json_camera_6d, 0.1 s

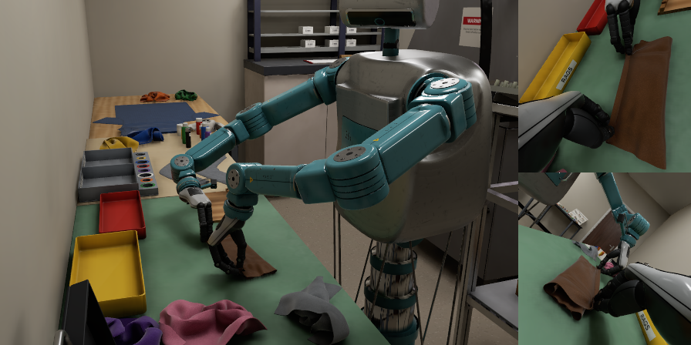R -138 165 1324, 15 98 -11, 32 -15 -93, 0, tips 17 44 125, 23 55 127, 5 50 126. L -47 215 1161, 37 90 23, 91 -31 -26, 0, tips 19 -46 121, 23 -60 126, 4 -52 124. Base. Camera 589, 0 -95 -31
{"right": {"position": [-0.138, 0.165, 1.324], "rotation": [0.935, -0.109, 0.339, 0.321, -0.153, -0.935], "gripper": 0.000, "thumb": [0.017, 0.044, 0.125], "index": [0.023, 0.055, 0.127], "middle": [0.005, 0.050, 0.126]}, "left": {"position": [-0.047, 0.215, 1.161], "rotation": [0.158, -0.308, 0.938, 0.915, -0.312, -0.256], "gripper": 0.000, "thumb": [0.019, -0.046, 0.121], "index": [0.023, -0.060, 0.126], "middle": [0.004, -0.052, 0.124]}, "base": [0.000, 0.000, 0.000]}

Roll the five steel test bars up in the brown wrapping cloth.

{"right": {"position": [-0.140, 0.167, 1.328], "rotation": [0.935, -0.108, 0.338, 0.322, -0.142, -0.936], "gripper": 0.000, "thumb": [0.016, 0.060, 0.118], "index": [0.020, 0.038, 0.121], "middle": [0.005, 0.043, 0.123]}, "left": {"position": [-0.046, 0.219, 1.161], "rotation": [0.154, -0.302, 0.941, 0.916, -0.314, -0.251], "gripper": 0.000, "thumb": [0.017, -0.053, 0.119], "index": [0.021, -0.045, 0.121], "middle": [0.004, -0.052, 0.123]}, "base": [0.000, 0.000, 0.000]}
